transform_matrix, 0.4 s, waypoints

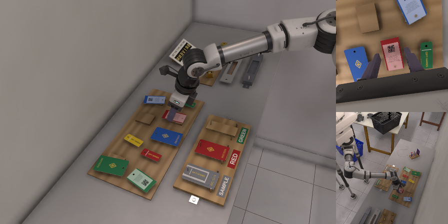R 862 -20 33, 32 7 -95, 21 -98 0, 55. Camera 463 538 689, 44 -58 -69, -82 -56 -5
matrix: 0.925 0.207 0.319 0.862 0.194 -0.978 0.071 -0.020 0.326 -0.004 -0.945 0.033; gripper: 0.055

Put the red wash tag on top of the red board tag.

matrix: 0.926 0.206 0.318 0.862 0.193 -0.979 0.072 -0.021 0.326 -0.005 -0.945 0.023; gripper: 0.049
